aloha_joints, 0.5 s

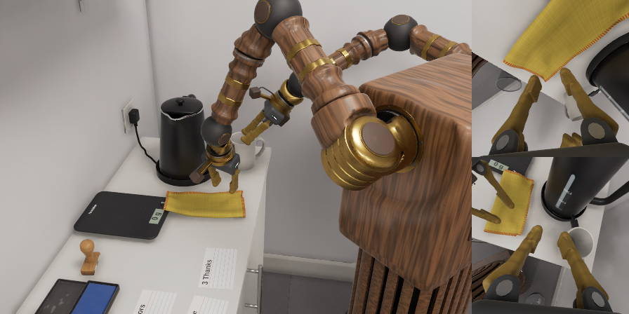R joints 100 10 67 93 66 35 -131, 523 111 881, 41 52 -75, 79 -61 0, 29. L joints 127 -9 -15 114 93 -32 26, 459 234 802, 24 -26 -94, 89 44 11, 35. Torso joints 334. Camera -390 796 1503, 70 -49 -52, -58 -82 0
[2.219, -0.151, -0.270, 1.991, 1.620, -0.566, 0.453, 0.35, 1.747, 0.172, 1.175, 1.623, 1.149, 0.612, -2.286, 0.29, 0.334]

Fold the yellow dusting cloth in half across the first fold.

[2.197, -0.231, -0.162, 2.136, 2.146, -0.499, 0.434, 0.35, 1.812, 0.237, 1.182, 1.590, 1.365, 0.589, -2.507, 0.29, 0.335]
